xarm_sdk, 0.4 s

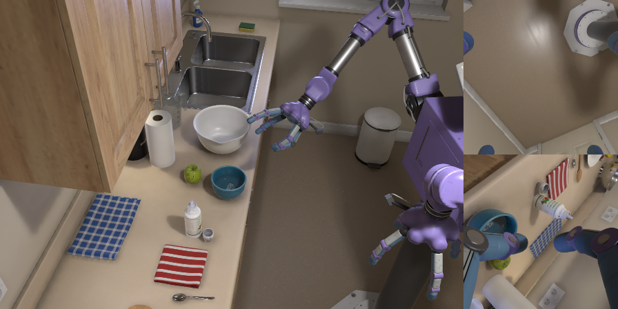R 598 -247 272, 70 43 -58, 67 -9 74, 142, tips 0 -35 179, 35 0 179, 0 127 170, -127 0 170. L 329 364 384, 0 0 -100, 0 -100 0, 195, tips 0 110 179, 110 0 179, 0 -110 179, -110 0 179. Camera 888 1013 1376, -8 -73 -67, -99 10 2
right.set_servo_cartesian([597.6, -246.8, 272.0, 127.9, -20.2, 106.4])
right.set_gripper_position(618)
right.move_thumb(0.0, -34.9, 179.1)
right.move_index(34.8, 0.0, 179.0)
right.move_middle(0.0, 126.7, 170.1)
right.move_ring(-126.7, 0.0, 170.2)
left.set_servo_cartesian([328.7, 363.8, 383.9, 180.0, 0.0, 0.0])
left.set_gripper_position(850)
left.move_thumb(0.0, 109.8, 178.8)
left.move_index(109.9, 0.0, 178.8)
left.move_middle(0.0, -109.9, 178.8)
left.move_ring(-109.9, 0.0, 178.8)

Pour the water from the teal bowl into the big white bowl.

right.set_servo_cartesian([594.0, -253.3, 262.5, 124.3, -25.7, 98.1])
right.set_gripper_position(619)
right.move_thumb(0.0, -35.1, 179.2)
right.move_index(34.4, 0.0, 179.1)
right.move_ring(-126.8, 0.0, 170.1)
left.set_servo_cartesian([328.6, 363.5, 384.0, 180.0, 0.0, 0.0])
